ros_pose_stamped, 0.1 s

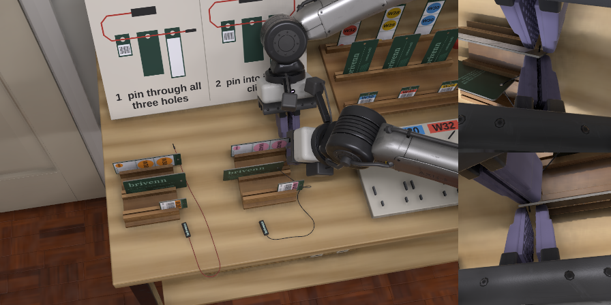R 333 -37 31, -8 62 -78, 99 13 0, 8. L 326 9 37, 38 -31 -87, -92 -9 -38, 2. Base. Camera 475 443 884, -3 -46 -89, -100 4 2
right_pose: {position: {x: 0.3331, y: -0.0372, z: 0.0307}, orientation: {x: -0.621, y: -0.710, z: -0.219, w: 0.249}}
right_gripper: {position: 0.0076}
left_pose: {position: {x: 0.3256, y: 0.0085, z: 0.0374}, orientation: {x: -0.693, y: 0.673, z: -0.255, w: 0.023}}
left_gripper: {position: 0.0016}
base: {forward: 0.0000, left: 0.0000, turn_left: 0.000}

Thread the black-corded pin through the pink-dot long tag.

right_pose: {position: {x: 0.3334, y: -0.0375, z: 0.0309}, orientation: {x: -0.621, y: -0.710, z: -0.219, w: 0.249}}
right_gripper: {position: 0.0088}
left_pose: {position: {x: 0.3277, y: 0.0084, z: 0.0372}, orientation: {x: -0.693, y: 0.673, z: -0.255, w: 0.023}}
left_gripper: {position: 0.0000}
base: {forward: -0.0002, left: -0.0001, turn_left: 0.000}
